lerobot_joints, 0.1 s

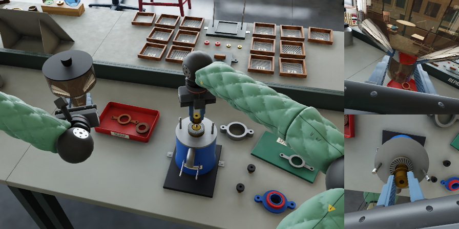R joints 115 36 -110 96 -71 84 -150, 815 -143 243, 0 0 -100, 43 -90 0, 23. L joints 133 36 -121 137 -137 109 -59, 669 181 371, 86 48 -16, 49 -87 0, 47. Torso joints 505. Base. Camera 103 -318 1016, 65 24 -72, 31 -95 -4
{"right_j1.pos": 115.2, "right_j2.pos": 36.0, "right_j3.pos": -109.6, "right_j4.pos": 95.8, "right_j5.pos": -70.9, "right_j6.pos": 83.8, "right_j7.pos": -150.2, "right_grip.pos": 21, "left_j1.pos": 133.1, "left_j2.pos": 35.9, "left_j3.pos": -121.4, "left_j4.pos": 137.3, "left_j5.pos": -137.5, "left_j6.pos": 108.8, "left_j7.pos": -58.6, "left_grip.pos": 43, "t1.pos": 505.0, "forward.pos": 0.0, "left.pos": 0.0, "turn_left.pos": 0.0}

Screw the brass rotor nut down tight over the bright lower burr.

{"right_j1.pos": 114.6, "right_j2.pos": 36.2, "right_j3.pos": -109.7, "right_j4.pos": 96.2, "right_j5.pos": -71.5, "right_j6.pos": 83.2, "right_j7.pos": -149.9, "right_grip.pos": 0, "left_j1.pos": 133.1, "left_j2.pos": 35.8, "left_j3.pos": -121.4, "left_j4.pos": 137.4, "left_j5.pos": -137.6, "left_j6.pos": 108.9, "left_j7.pos": -58.5, "left_grip.pos": 34, "t1.pos": 505.2, "forward.pos": 0.0, "left.pos": 0.0, "turn_left.pos": 0.0}
